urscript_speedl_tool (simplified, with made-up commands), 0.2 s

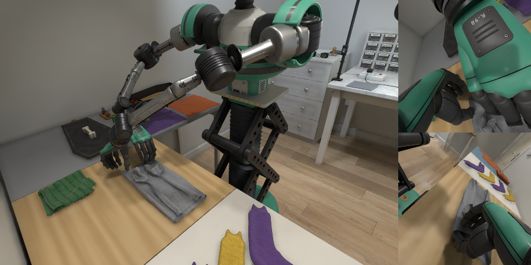R -231 530 761, 7 100 -7, 68 -10 -72, 35, tips 15 22 124, 21 72 126, 4 72 126, -12 73 122, -28 74 110. L -316 527 692, 6 100 -4, 82 -7 -57, 34, tips 15 -22 125, 21 -72 126, 4 -72 126, -12 -72 122, -28 -75 109. Base. Camera 1330, -2 50 87, 100 5 0

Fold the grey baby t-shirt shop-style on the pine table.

right: speedl(in_tool([0.001, 0.001, 0.032, 0.00, 0.00, 0.00]), a=5)
right: rq_move(161)
right: set_thumb([0.000, 0.000, 0.000])
right: set_index([0.000, 0.000, 0.000])
right: set_middle([0.000, 0.000, 0.000])
right: set_ring([0.000, 0.000, 0.000])
right: set_little([0.000, 0.000, 0.000])
left: speedl(in_tool([-0.002, -0.002, 0.032, 0.00, 0.00, 0.00]), a=5)
left: rq_move(163)
left: set_thumb([0.000, 0.000, 0.000])
left: set_index([0.000, 0.000, 0.000])
left: set_middle([0.000, 0.000, 0.000])
left: set_ring([0.000, 0.000, 0.000])
left: set_little([0.000, 0.000, 0.000])
set_base([0.000, 0.000, 0.00])
